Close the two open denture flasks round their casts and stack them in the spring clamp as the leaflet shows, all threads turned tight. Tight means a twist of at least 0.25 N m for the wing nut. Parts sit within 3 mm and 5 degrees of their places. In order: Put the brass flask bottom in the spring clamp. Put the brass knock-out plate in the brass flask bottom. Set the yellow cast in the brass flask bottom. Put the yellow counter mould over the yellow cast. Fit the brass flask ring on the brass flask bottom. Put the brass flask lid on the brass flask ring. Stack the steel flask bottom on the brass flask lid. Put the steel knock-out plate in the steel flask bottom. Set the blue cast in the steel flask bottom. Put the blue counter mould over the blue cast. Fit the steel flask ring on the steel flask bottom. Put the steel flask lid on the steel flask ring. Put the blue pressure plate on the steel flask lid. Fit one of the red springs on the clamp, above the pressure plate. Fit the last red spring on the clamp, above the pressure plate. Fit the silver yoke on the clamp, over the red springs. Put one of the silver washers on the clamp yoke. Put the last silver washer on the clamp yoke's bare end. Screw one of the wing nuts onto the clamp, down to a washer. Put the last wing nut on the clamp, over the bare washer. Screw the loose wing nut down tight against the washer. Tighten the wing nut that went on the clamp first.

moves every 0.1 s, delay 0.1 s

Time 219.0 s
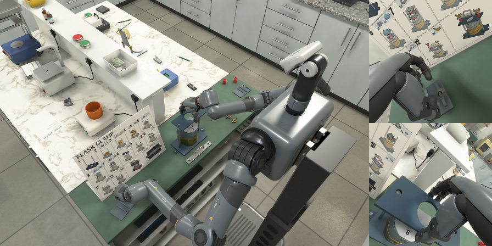C551 R505769476501600502427499569074t516502624i528593625m506593625r487542556e602752490 L431813389500600500584500445017t517477607i526430609m506456575r487460567e520740322

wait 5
R501497499
hold
hold
R501505500
R501513500
R501517500
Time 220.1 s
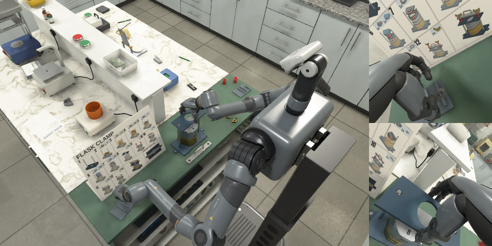C551 R505772476501600502427500569074t516502624i528593625m506593625r487542556e604753490 L431813389500600500584500445017t517477607i526430609m506456575r487460567e520740322

R500516500
R500517500e504501501
R501517499e504501501
R501514500
R501512500
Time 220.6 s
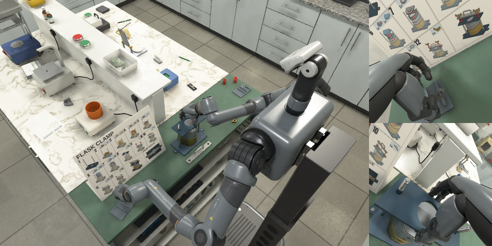C551 R504782476501600502427500569074t516502624i528593625m506593625r487542556e606754489 L431813389500600500584500445017t517477607i526430609m506456575r487460567e520740322

R501508500
R500505499
R500502499
hold
Rt504529498r500501500
